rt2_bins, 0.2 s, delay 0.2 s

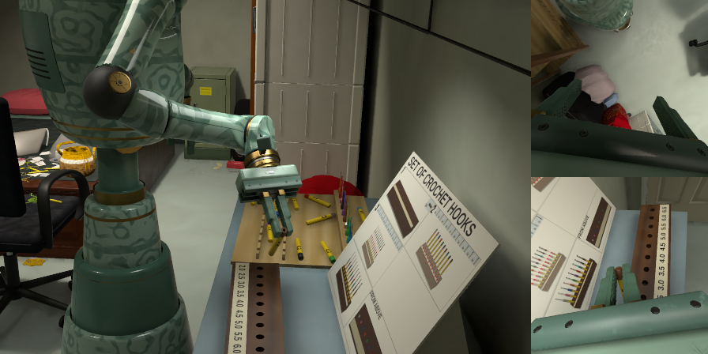R 44 -577 147, -24 -73 -64, -95 31 0, 11. L 300 211 83, 0 0 -100, 0 100 0, 110. Base. Camera -597 -1326 566, 59 74 -31, 78 -62 2

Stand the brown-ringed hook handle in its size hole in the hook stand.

0 96 99 131 84 143 121 255 128 128 128 128 128 128 0 128 128 128
